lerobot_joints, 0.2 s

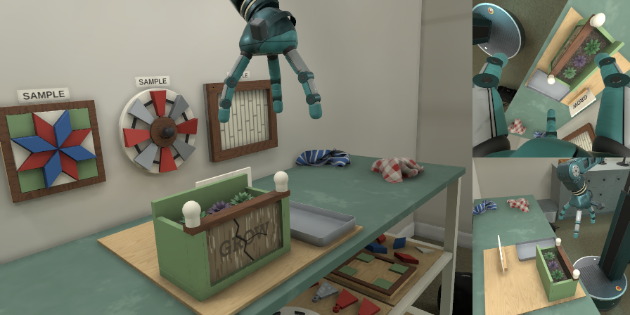R joints -28 76 4 20 -115 31, 530 280 314, 0 0 -100, 100 0 0, 148, tips 0 -84 153, 73 42 153, -73 42 153. Torso joints 840. Base. Camera 158 752 361, 69 -70 -21, -72 -69 -7
{"j1.pos": -28.2, "j2.pos": 75.7, "j3.pos": 4.3, "j4.pos": 19.6, "j5.pos": -115.1, "j6.pos": 31.0, "grip.pos": 100, "thumb_x.pos": 0.0, "thumb_y.pos": -84.1, "thumb_z.pos": 152.5, "index_x.pos": 72.7, "index_y.pos": 42.0, "index_z.pos": 152.6, "middle_x.pos": -72.7, "middle_y.pos": 42.0, "middle_z.pos": 152.6, "t1.pos": 840.5, "forward.pos": 0.0, "left.pos": 0.0, "turn_left.pos": 0.0}

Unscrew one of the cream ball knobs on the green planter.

{"j1.pos": -27.7, "j2.pos": 76.6, "j3.pos": 0.8, "j4.pos": 23.2, "j5.pos": -107.9, "j6.pos": 38.9, "grip.pos": 100, "thumb_x.pos": 0.0, "thumb_y.pos": -82.1, "thumb_z.pos": 152.5, "index_x.pos": 70.7, "index_y.pos": 41.0, "index_z.pos": 152.6, "middle_x.pos": -70.7, "middle_y.pos": 41.0, "middle_z.pos": 152.6, "t1.pos": 840.5, "forward.pos": 0.1, "left.pos": 0.0, "turn_left.pos": 0.0}
